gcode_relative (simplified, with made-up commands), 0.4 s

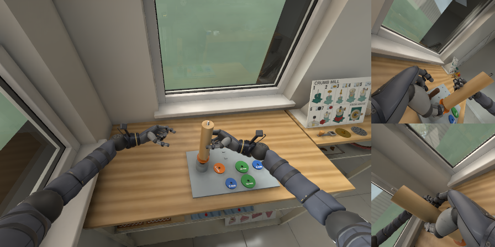R 532 -109 219, -26 97 -1, 97 26 -1, 39, tips 16 21 124, 24 74 125, 7 74 125, -10 43 56, -22 42 51. L 586 48 191, -34 -93 -17, -94 34 0, 43, tips 15 -7 124, 15 -86 125, 6 -44 74, -10 -40 66, -21 -39 60. Base. Camera 132 -4 726, 71 -3 -70, -5 -100 0

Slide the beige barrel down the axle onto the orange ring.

T1 G91 G1 X-0.3 Y-0.3 Z-6.9 A0.0 B0.0 C0.0 S24.1
T1 M100 (thumb) -1.9 -18.7 8.6
T1 M100 (index) 0.8 10.1 3.1
T1 M100 (middle) 0.5 9.9 4.2
T2 G91 G1 X0.0 Y0.0 Z0.0 A0.0 B0.0 C0.0 S42.9
